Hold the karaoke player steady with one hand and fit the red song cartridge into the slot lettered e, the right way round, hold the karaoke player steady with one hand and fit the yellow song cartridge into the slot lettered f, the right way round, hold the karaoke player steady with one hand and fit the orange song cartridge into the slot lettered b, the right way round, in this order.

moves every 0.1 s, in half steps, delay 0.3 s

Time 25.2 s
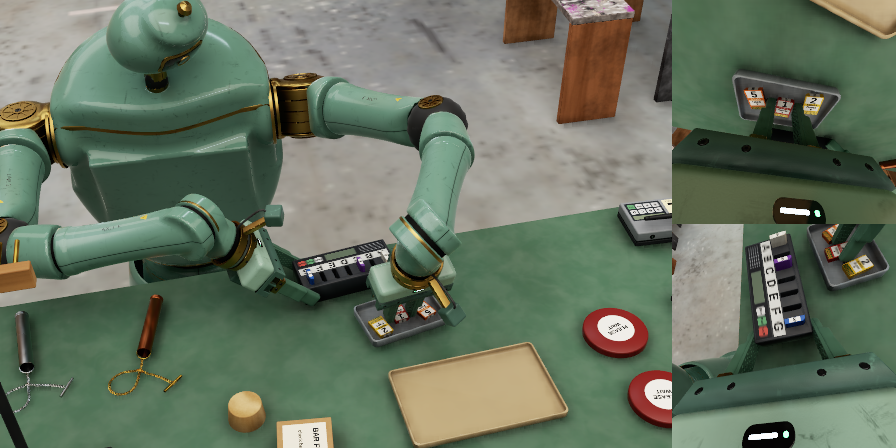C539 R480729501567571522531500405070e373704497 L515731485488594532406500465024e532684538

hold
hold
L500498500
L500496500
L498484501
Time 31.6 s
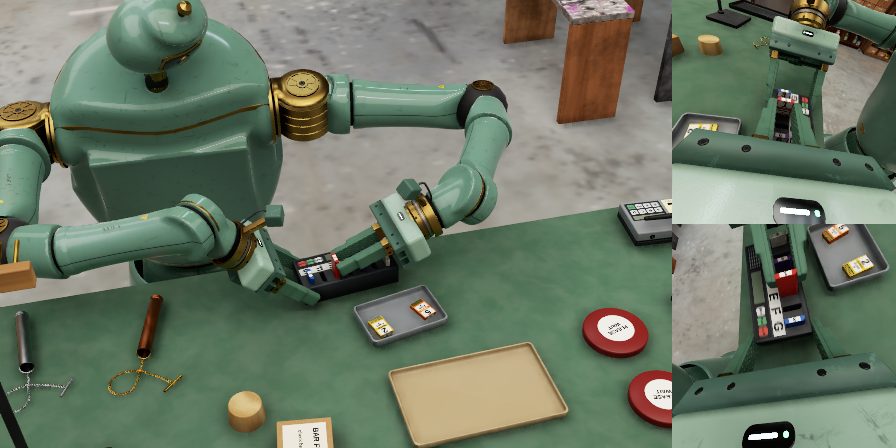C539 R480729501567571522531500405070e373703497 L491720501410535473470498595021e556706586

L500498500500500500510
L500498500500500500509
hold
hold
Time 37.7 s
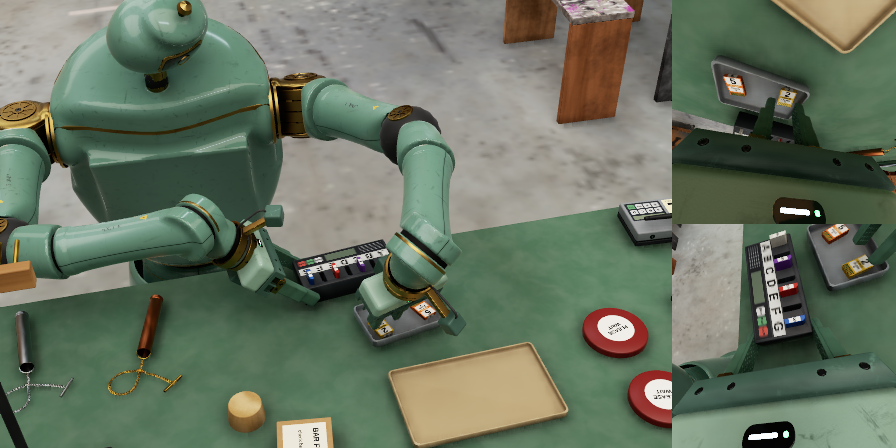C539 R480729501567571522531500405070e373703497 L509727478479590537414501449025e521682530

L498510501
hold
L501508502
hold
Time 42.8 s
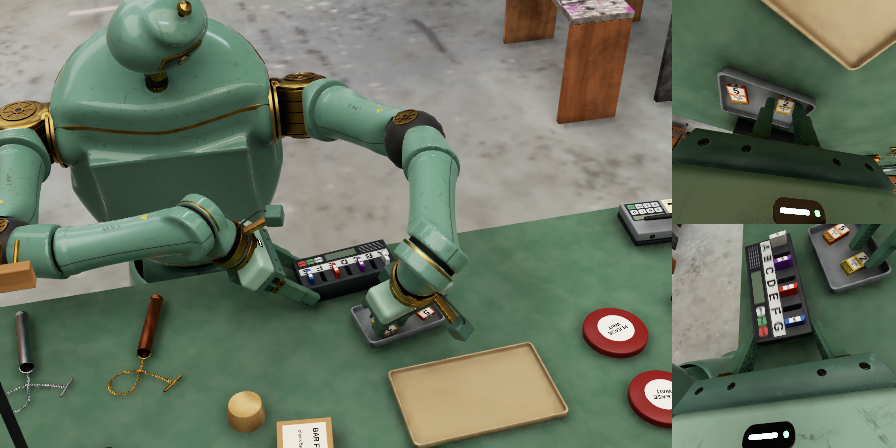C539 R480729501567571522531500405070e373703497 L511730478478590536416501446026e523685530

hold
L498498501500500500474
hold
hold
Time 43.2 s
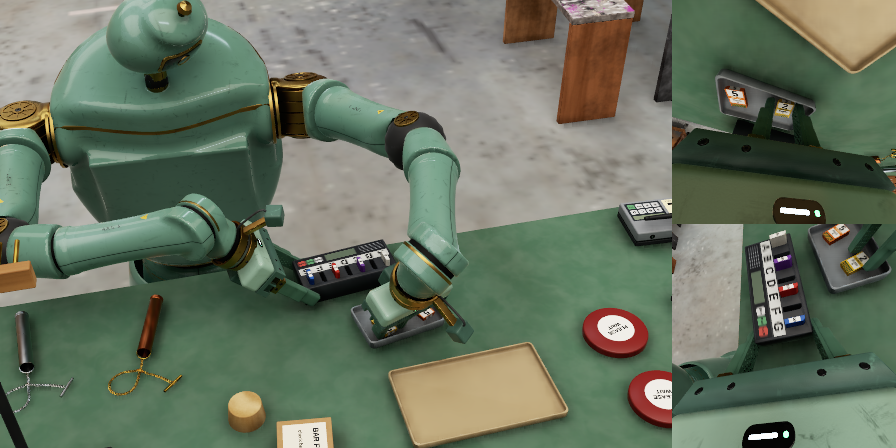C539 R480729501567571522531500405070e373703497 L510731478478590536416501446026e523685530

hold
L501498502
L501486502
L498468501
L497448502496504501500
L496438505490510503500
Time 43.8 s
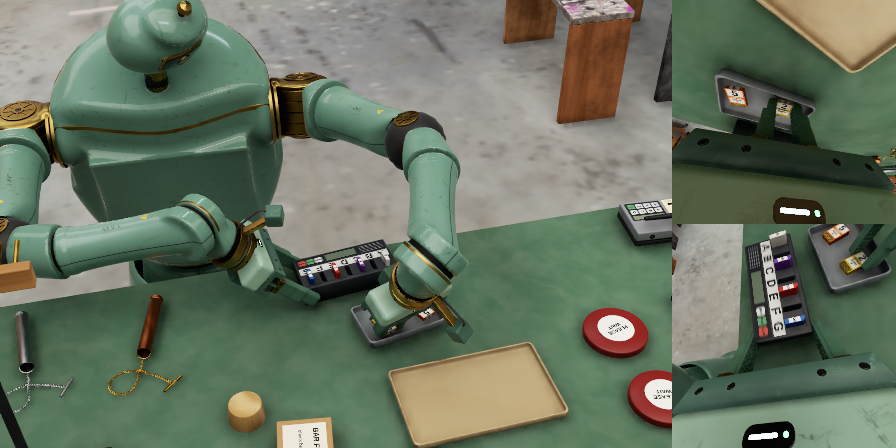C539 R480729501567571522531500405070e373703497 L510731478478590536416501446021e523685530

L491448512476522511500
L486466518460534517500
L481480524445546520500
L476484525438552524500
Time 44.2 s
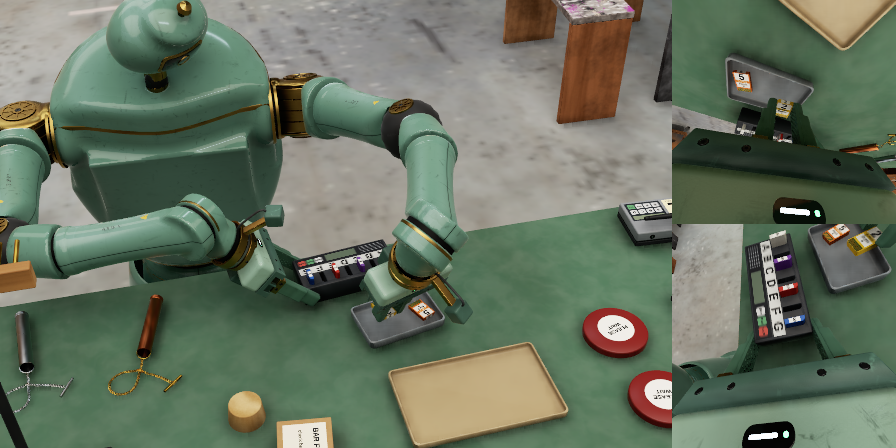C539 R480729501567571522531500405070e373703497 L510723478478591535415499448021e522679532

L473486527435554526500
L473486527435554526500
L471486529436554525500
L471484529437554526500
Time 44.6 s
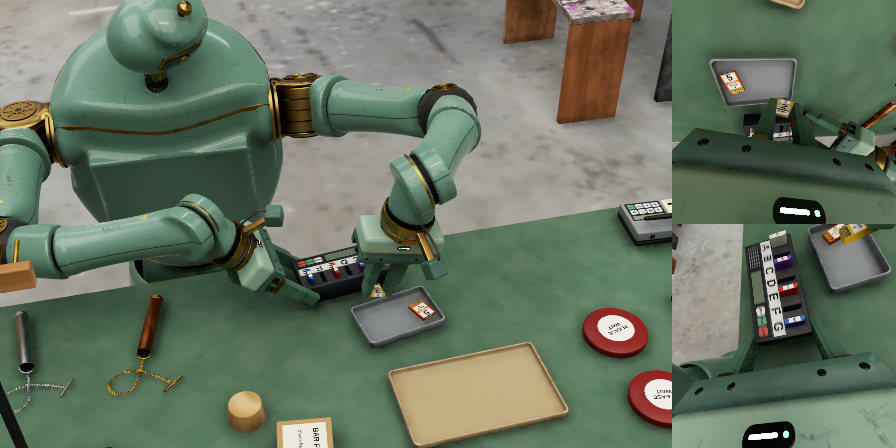C539 R480729501567571522531500405070e373703497 L506716482472596506405473485021e538684546

L471484531436554528500
L471482534435554526500
L472482536435556526500
L472482536436554525500
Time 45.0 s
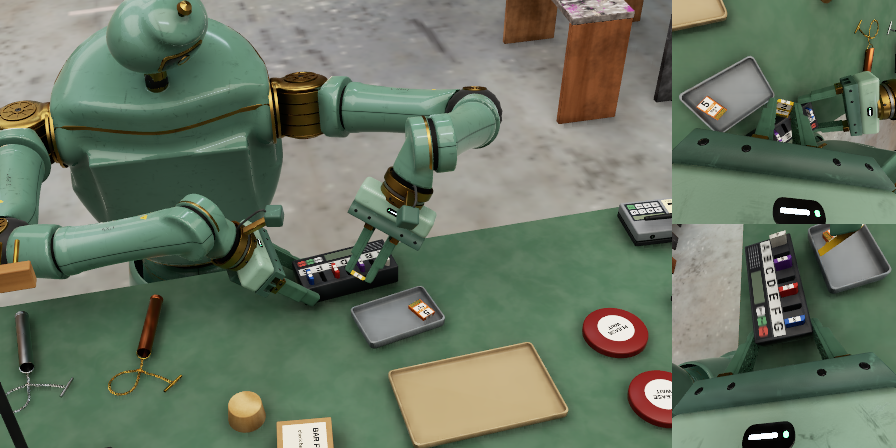C539 R480729501567571522531500405070e373703497 L499713488451585478416462539021e550695562

L472488533442550523500
L474498529450542520500
L478516517466528515500
L482530506483514508500
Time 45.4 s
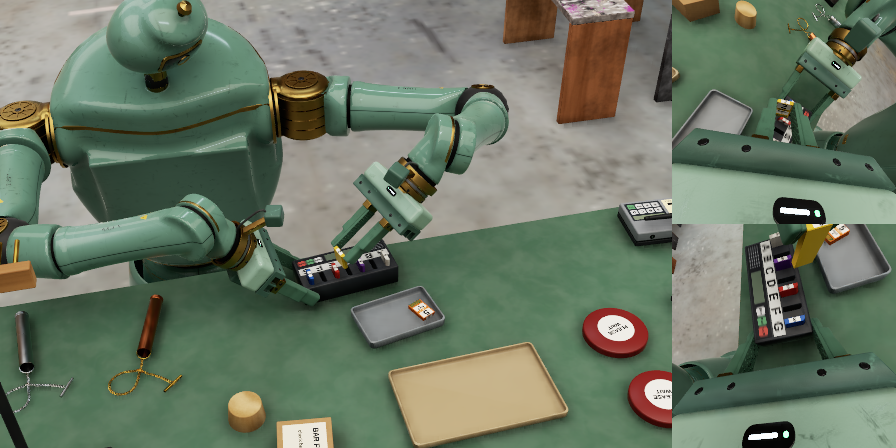C539 R480729501567571522531500405070e373703497 L493710496426560468448480583021e555702577

L486530501
L490522500
L496512501
hold
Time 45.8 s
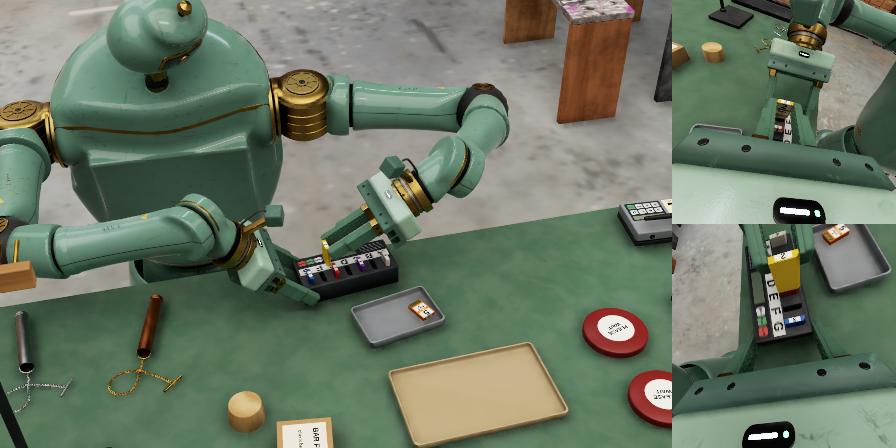C539 R480729501567571522531500405070e373703497 L488712500414543472469499595021e555705582

hold
hold
L500500500
L500504500502498503500
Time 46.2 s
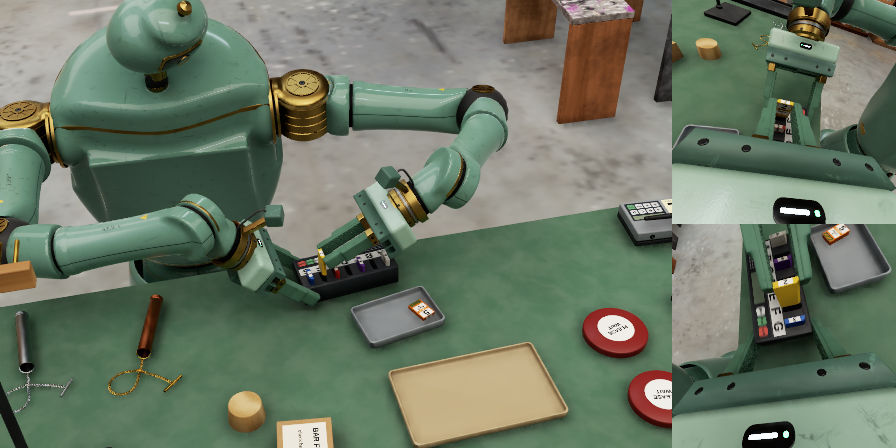C539 R480729501567571522531500405070e373703497 L487715500414543473469499595021e555706582

L500508500
L500510500504498502500
L500510500
L500510500
L500510500
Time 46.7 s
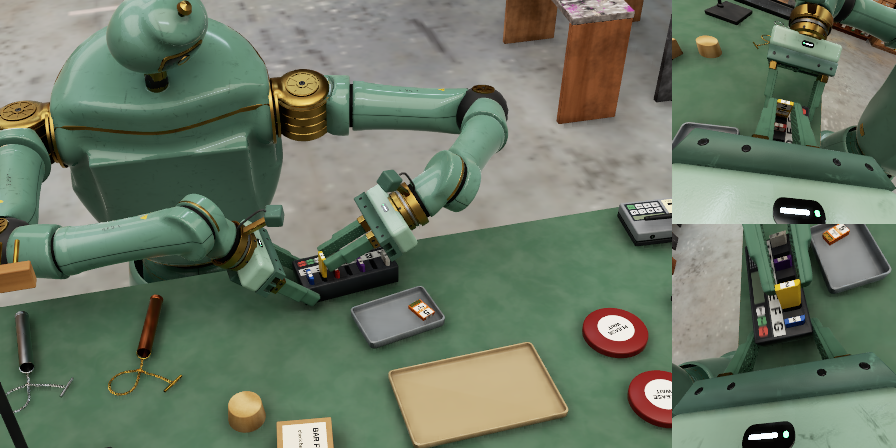C539 R480729501567571522531500405070e373703497 L487716499414542472468498595021e555706582

L498508501
L500506503
hold
hold
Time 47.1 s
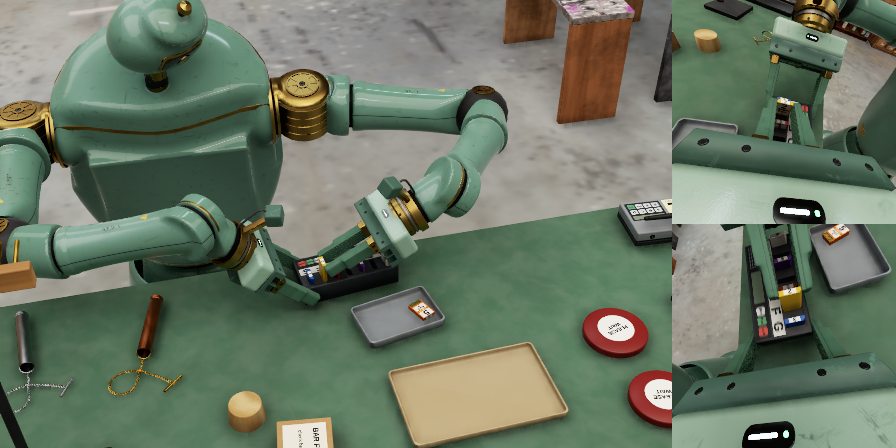C539 R480729501567571522531500405070e373703497 L487719499414542472468496595021e555707582

hold
L500500500500500500510
L500500500500500500509
hold
hold
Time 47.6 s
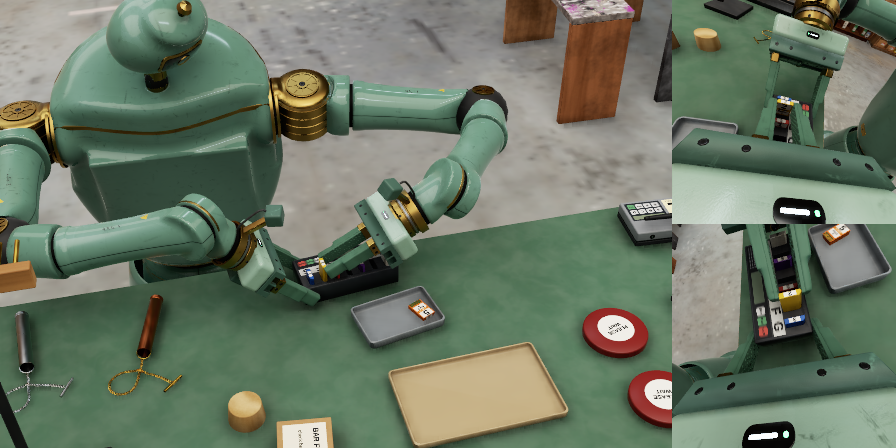C539 R480729501567571522531500405070e373703497 L487720499414542472468496595021e555707583

L498490501
L498476501
L497470502501502494500
L494474499502502489500
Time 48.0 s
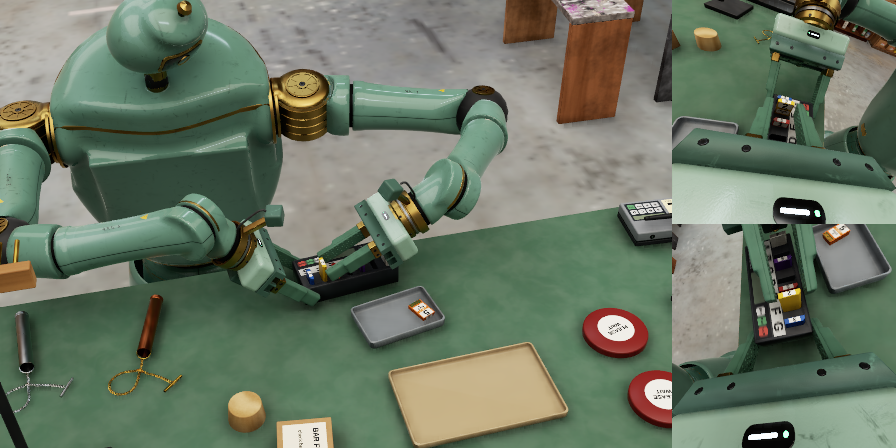C539 R480729501567571522531500405070e373703497 L487720499414542472468496595030e555707583

L492484499504502485500
L490494497506502481500
L493498498504502485500
L497500500501500492500
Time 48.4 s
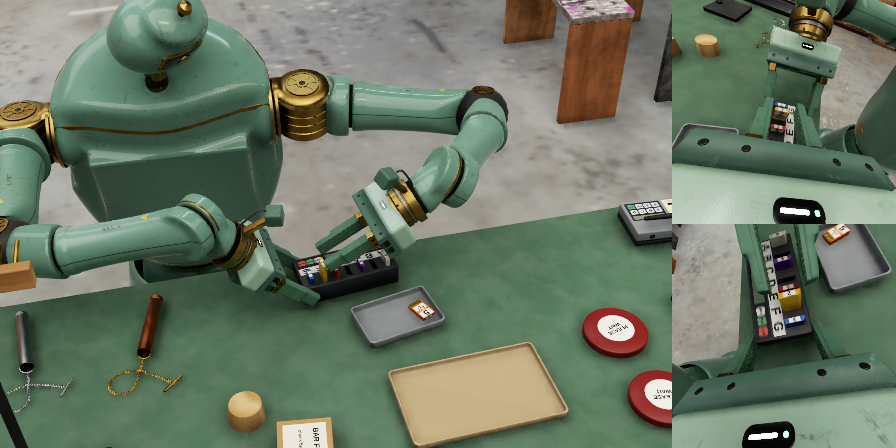C539 R480729501567571522531500405070e373703497 L486715499415545473468497595030e555706580

hold
L498498501
L498498501500500500470
hold
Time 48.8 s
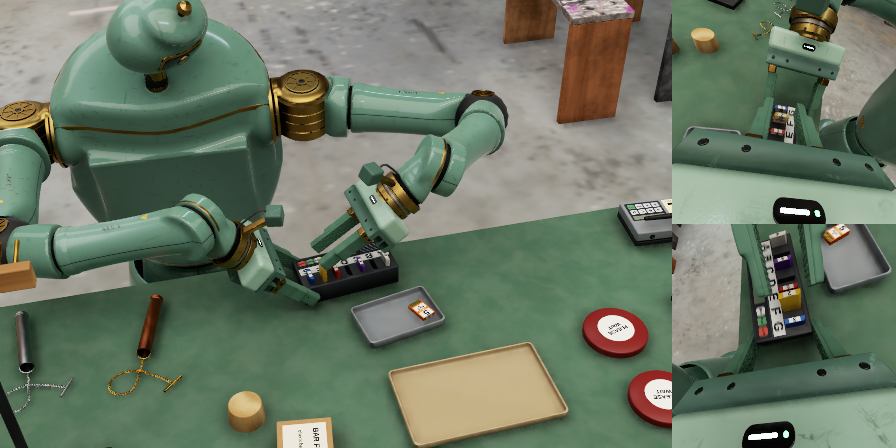C539 R480729501567571522531500405070e373703497 L485714499420555475469498595030e554705576

hold
hold
L500502500
L500506500
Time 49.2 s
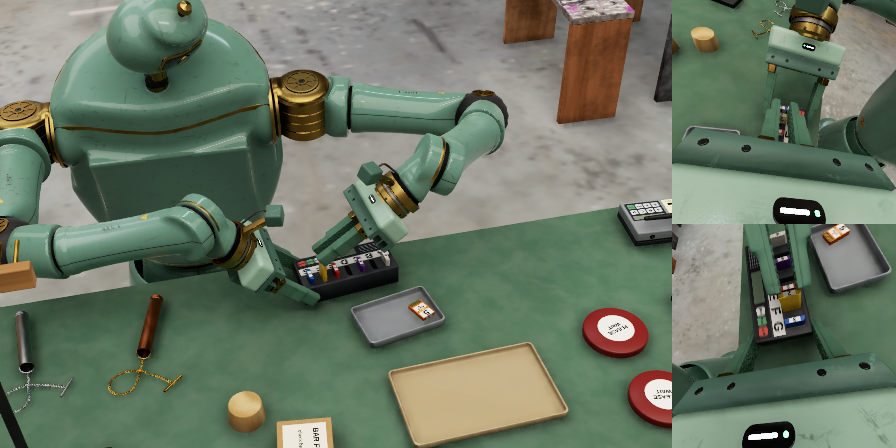C539 R480729501567571522531500405070e373703497 L485714499420555475469498595012e554705576

L498512501
L500518503
L500524503
L498526501
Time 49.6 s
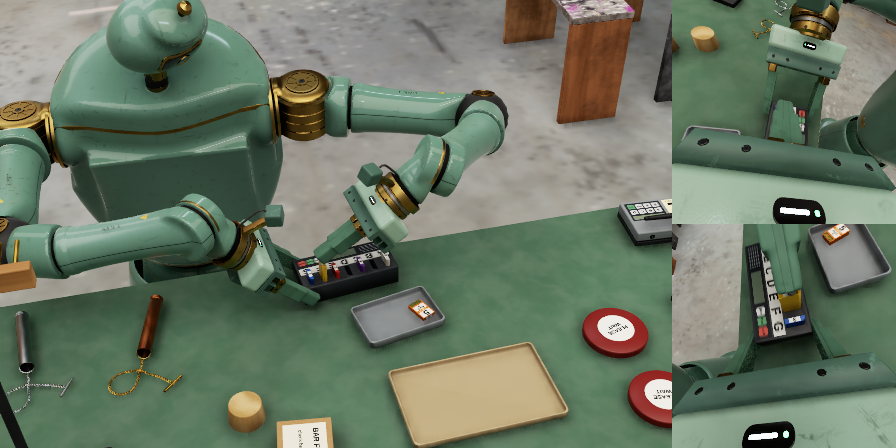C539 R480729501567571522531500405070e373703497 L485715498420555475469498595000e554705576

L498524501
L500524500
L501518502
L500518500
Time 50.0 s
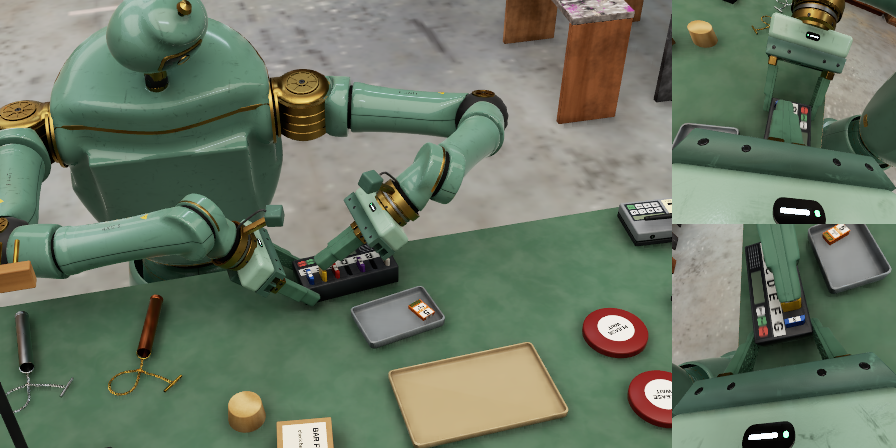C539 R480729501567571522531500405070e373703497 L485718499420555475469498595000e555706577

hold
hold
hold
L498504501
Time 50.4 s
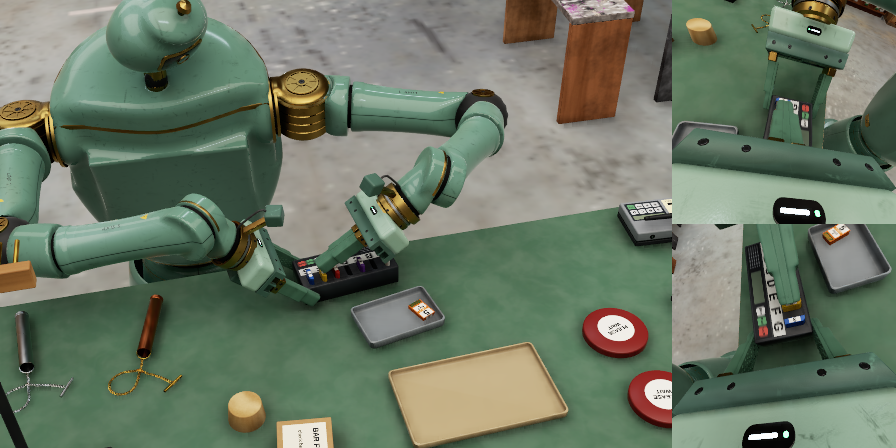C539 R480729501567571522531500405070e373704497 L485720499420554475469498595000e555706578

L500486500505498496500
L508466494511488494500e498482491
L518456491521476492500
L533470488538460487500
L546490481550446483500
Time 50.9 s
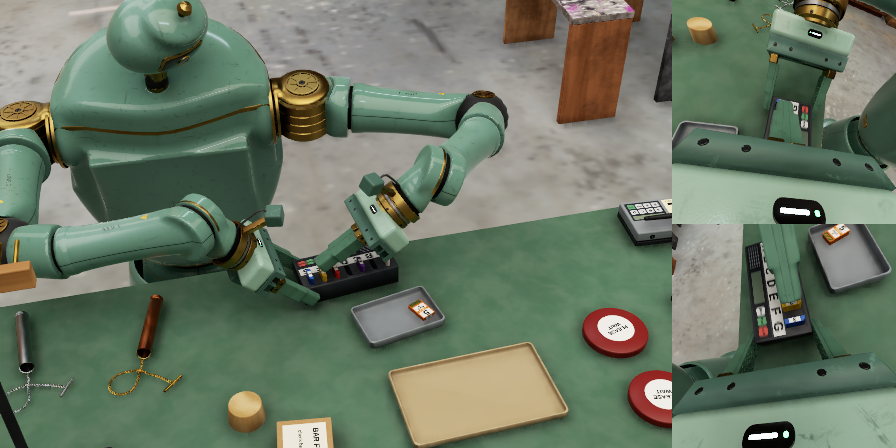C539 R480729501567571522531500405070e373703497 L485718498421555475467496594000e555706578

L552502479553438481500
L555506480555434480500
L556506481555434480500
L554504482557434480500
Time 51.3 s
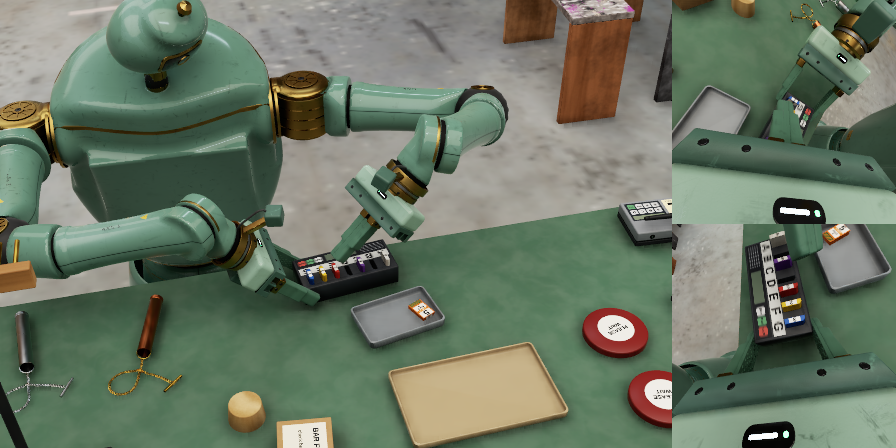C539 R480729501567571522531500405070e373703497 L494713495436571470437476574000e554701574

L556504486559432479500
L556504486561430478500
L556502488561430478500
L550502490556436478500
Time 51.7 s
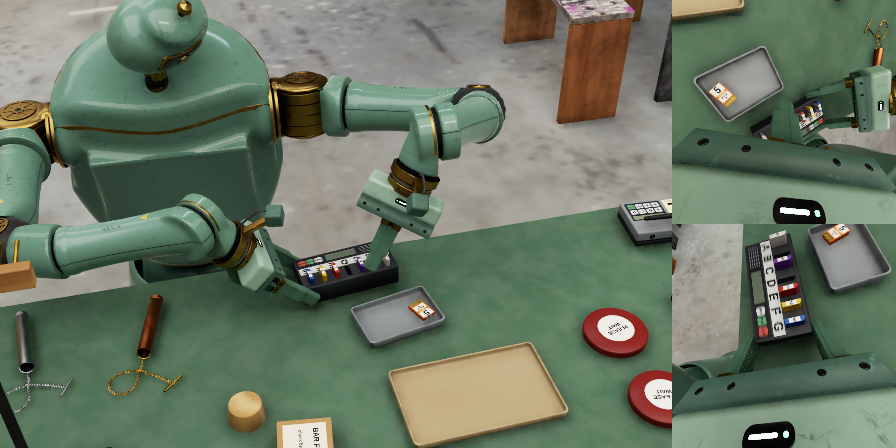C539 R480729501567571522531500405070e373703497 L504714491459588476411466529000e551696566

L546504491553440481500
L540512493547446483500
L526528495530464487500
L515542496517482492500
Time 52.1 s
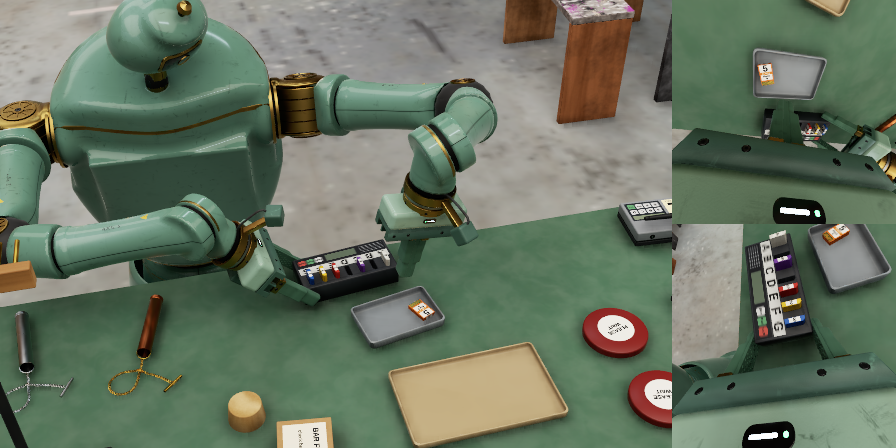C539 R480729501567571522531500405070e373703497 L518715489481598506409484462000e544686553

L506542501
L501530502502498499500
L501514502
hold
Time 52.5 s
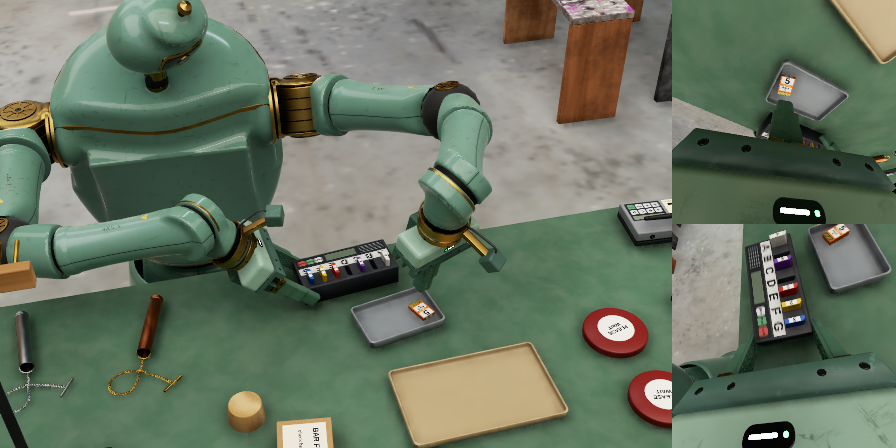C539 R480729501567571522531500405070e373703497 L523721487485596522420501440000e538683546

hold
L498498501
L498500501500502500500
L501504502500512497500
L504510505502524493500
L505514504504530492500
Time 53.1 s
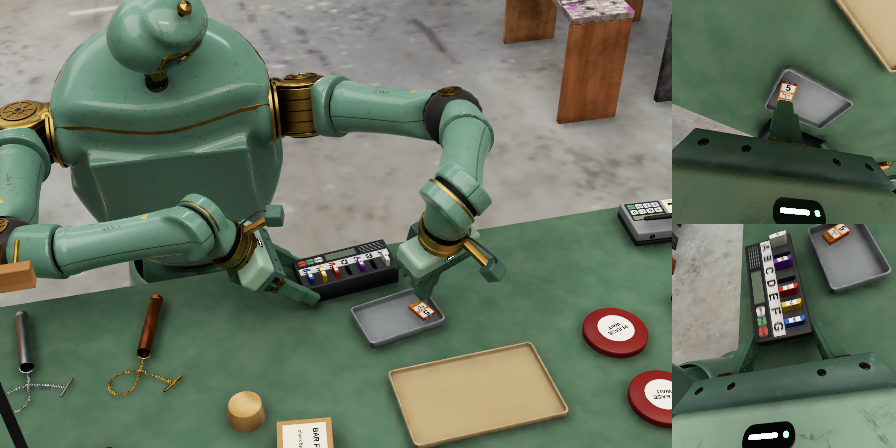C539 R480729501567571522531500405070e373703497 L523724488485596522420501440000e539685546

L505518504504532492500
L504518502504522495500
L501518502
L501512502
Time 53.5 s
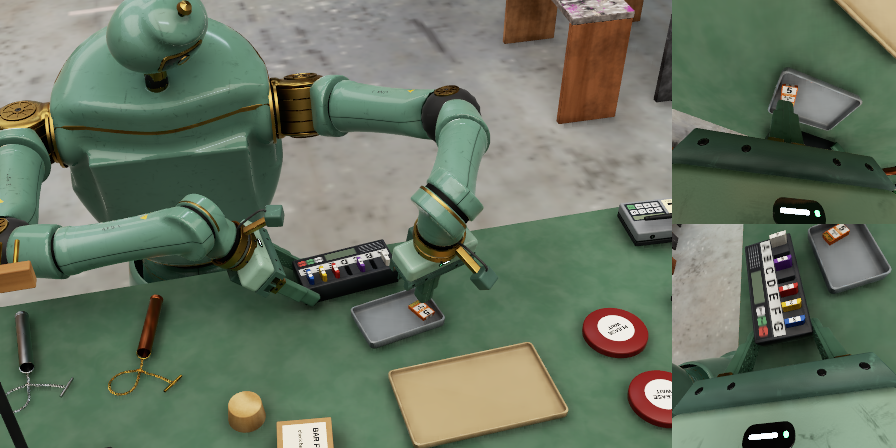C539 R480729501567571522531500405070e373703497 L524726488492596525412505453000e537684545

L501504502500500500516
hold
hold
L498502501
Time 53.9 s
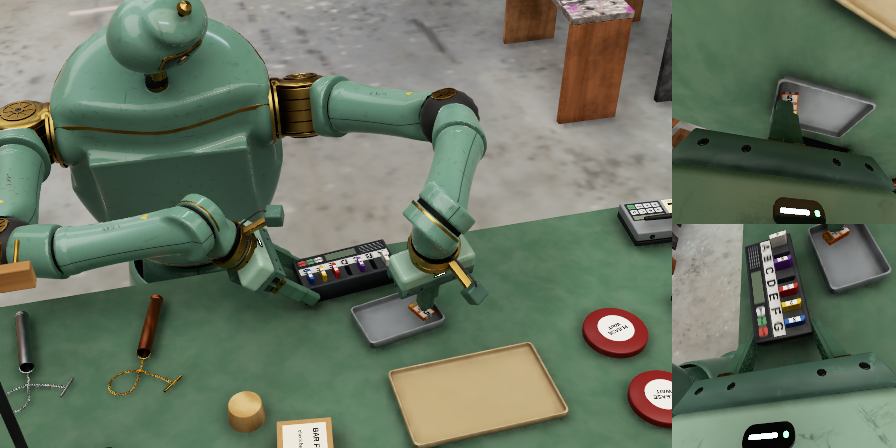C539 R480729501567571522531500405070e373703497 L524730488496596528408508462000e537685544

hold
L499494498500496500500
L498486497498492501500
L497484492498482504500
L495490486496474508500
L494496485496472508500
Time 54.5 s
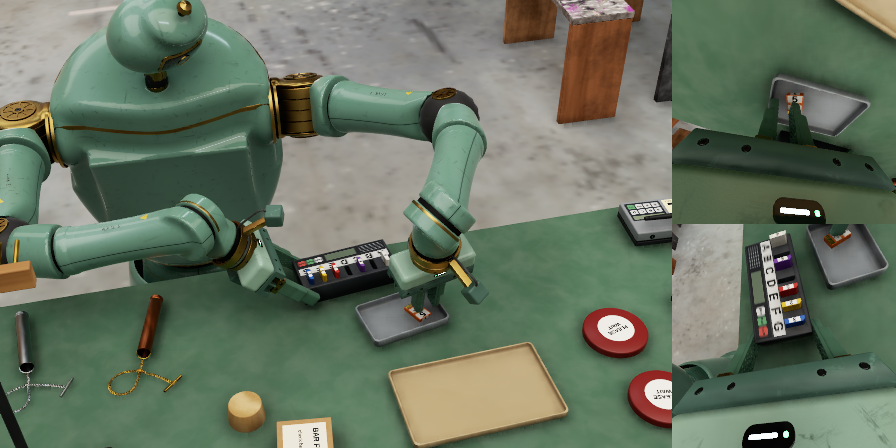C539 R480729501567571522531500405070e373703497 L525729488496596528408508461016e537684544

L494496489496474505517
L495496494498484504500
hold
hold
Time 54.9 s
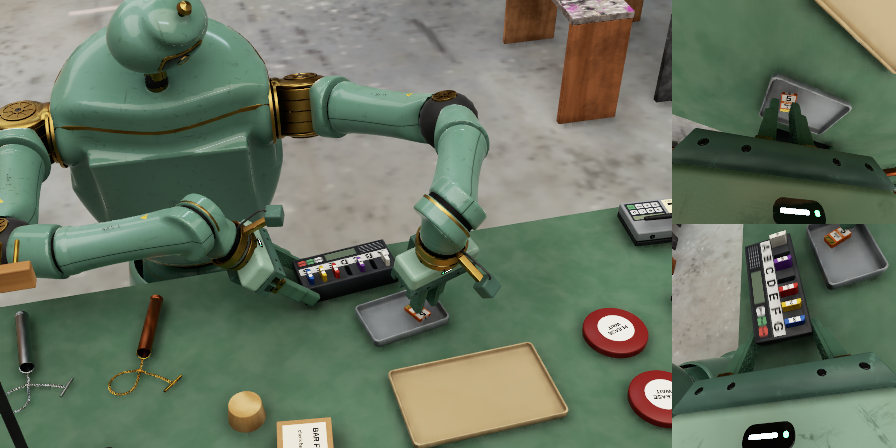C539 R480729501567571522531500405070e373703497 L524727485488596524416503446016e537685543

hold
hold
L501500502499500498494
L501502502499498498500
L501506502500496500500
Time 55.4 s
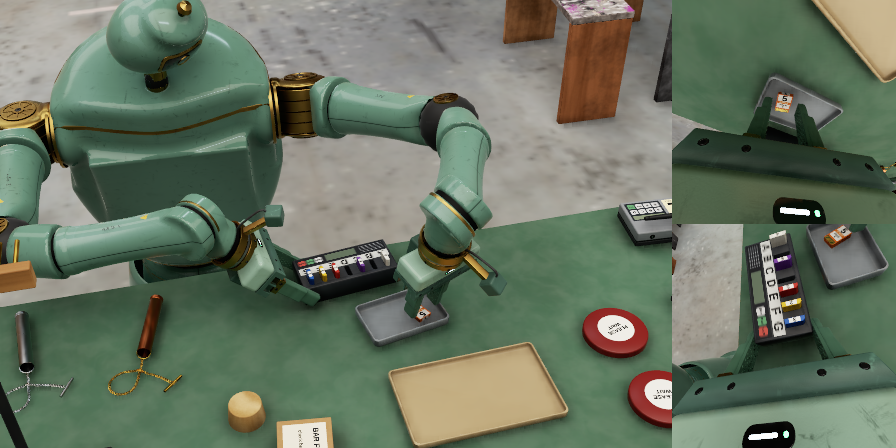C539 R480729501567571522531500405070e373703497 L523727484485596522420501440033e537686543

L500508500
L500510500500498500500
L498512501
L500512503
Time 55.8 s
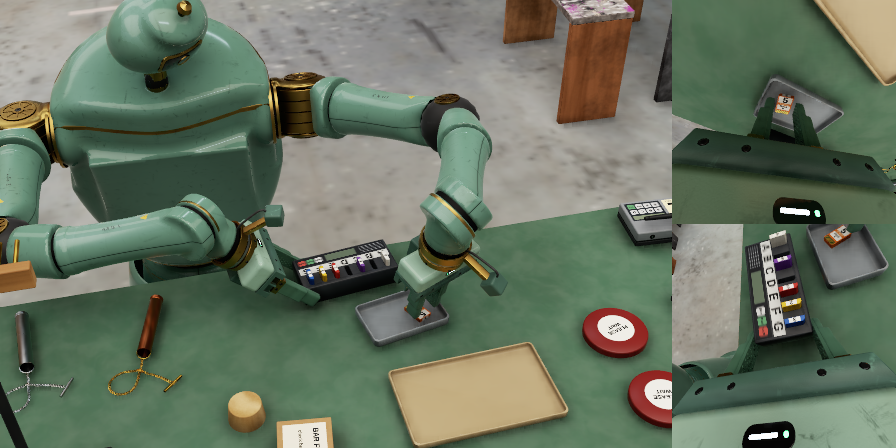C539 R480729501567571522531500405070e373703497 L523728485485596521421501439027e537687544

L501510502
hold
hold
hold
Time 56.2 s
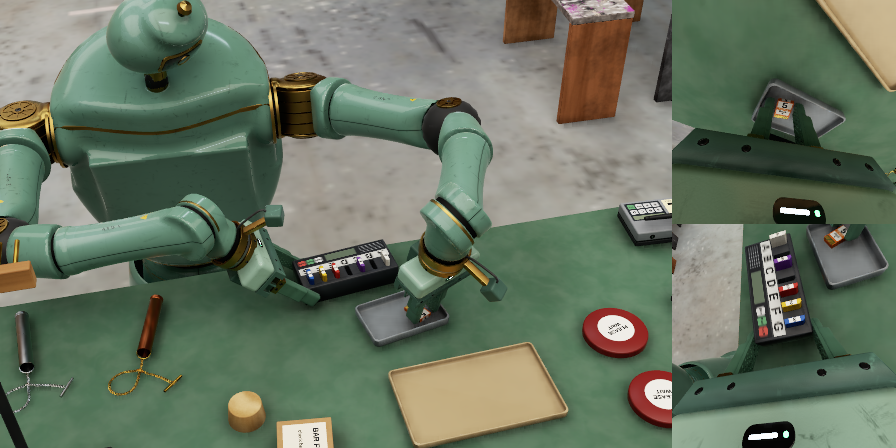C539 R480729501567571522531500405070e373703497 L523731485485596521421501438027e538689544

L498500501500500500473
hold
hold
hold
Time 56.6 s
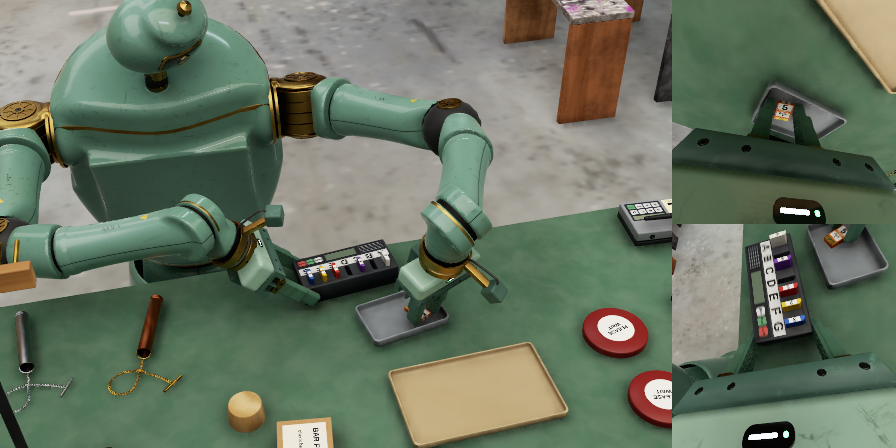C539 R480729501567571522531500405070e373703497 L523731485485596521421501438024e538689544

L498492501
L498478501
L500458503498502501500
L500440503494504502500
L495440506481516504500
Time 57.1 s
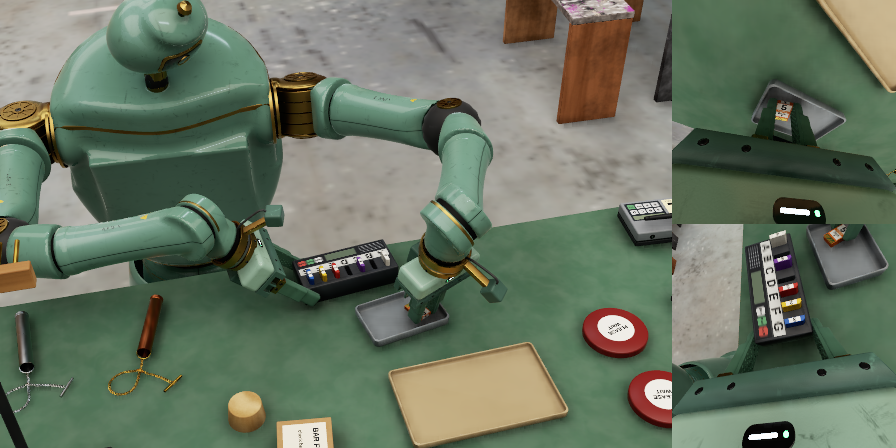C539 R480729501567571522531500405070e373703497 L523731485484596521421501438021e538689544

L490454513461534511500
L487472520449546518500
L487482522440552520500
L482486523435554520500
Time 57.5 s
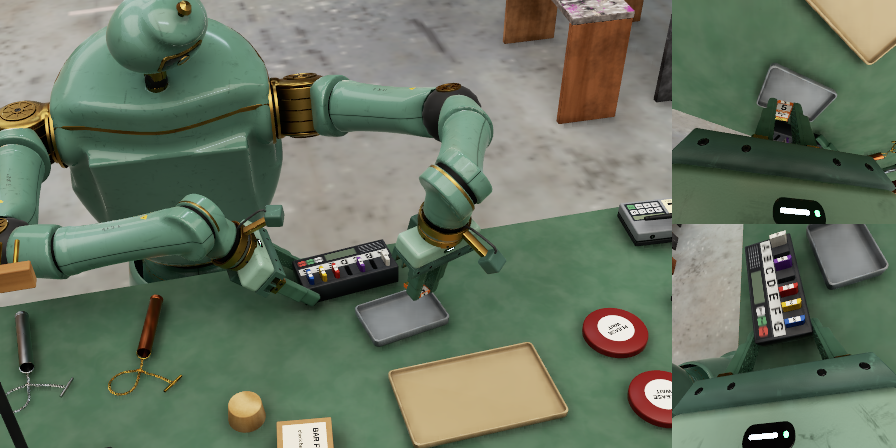C539 R480729501567571522531500405070e373703497 L522719485484598513416493446021e538684546

L481486524435556523500
L479484525435556523500
L480484527435556523500
L480482530432556523500
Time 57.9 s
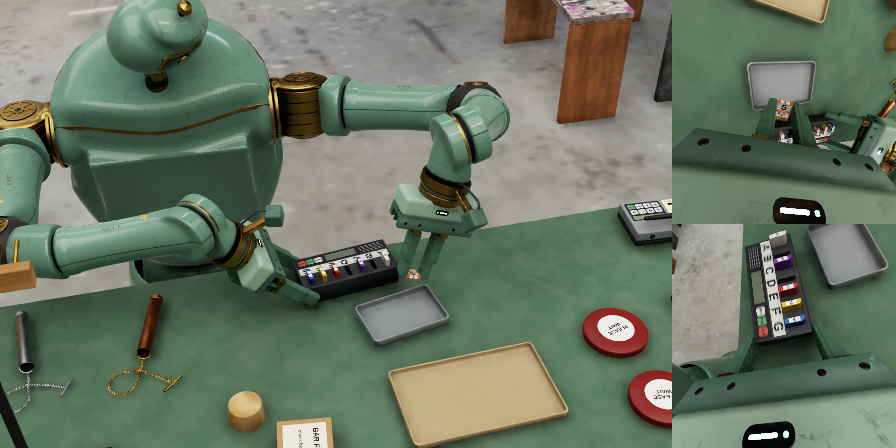C539 R480729501567571522531500405070e373703497 L519716490468592479406466492021e550693563

L479480533435556523500
L479480535434556522500
L481482534434556522500
L481486534437554522500
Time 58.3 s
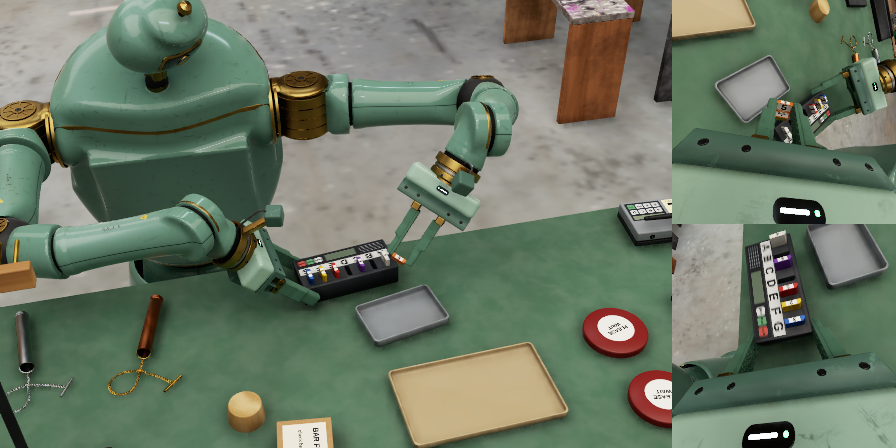C539 R480729501567571522531500405070e373703497 L515713495445573460418460541021e555701582

L481492534441552521500
L482506526455540516500
L482524513474522509500
L484530505488510504500
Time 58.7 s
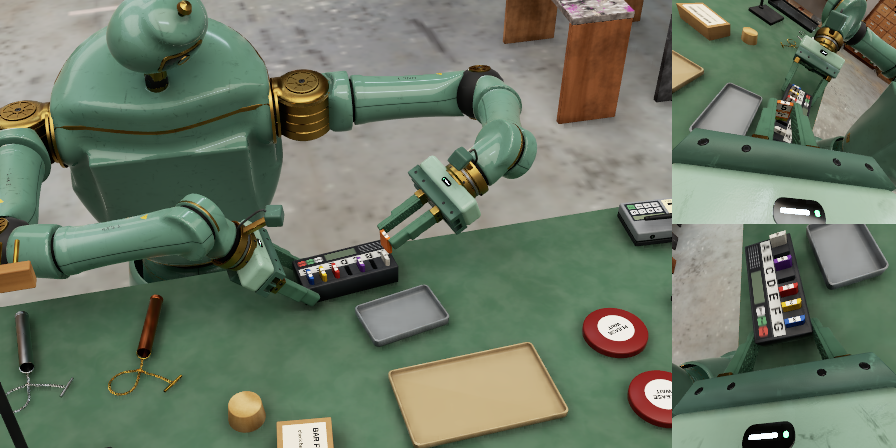C539 R480729501567571522531500405070e373703497 L509709503415538463455485588021e556703594

L488526501
L494516499
hold
hold
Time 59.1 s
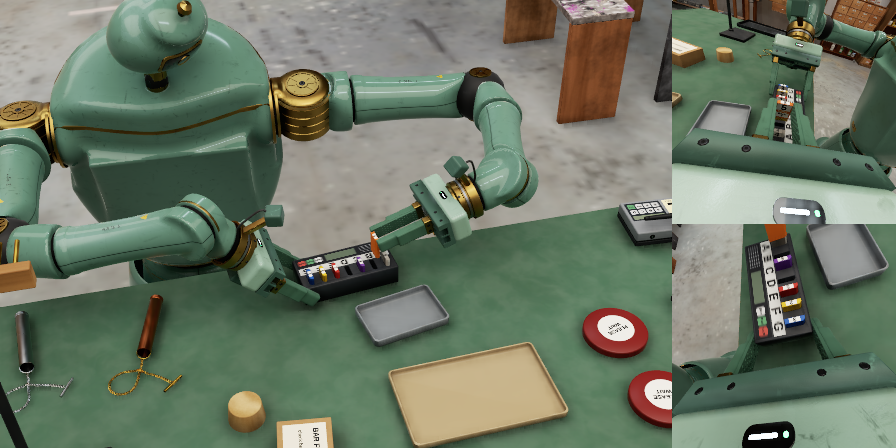C539 R480729501567571522531500405070e373703497 L506714506408526471470499595021e556704594

hold
L500502500
L497506500503502500500
L497508500504502499500
L498508501
L498508501
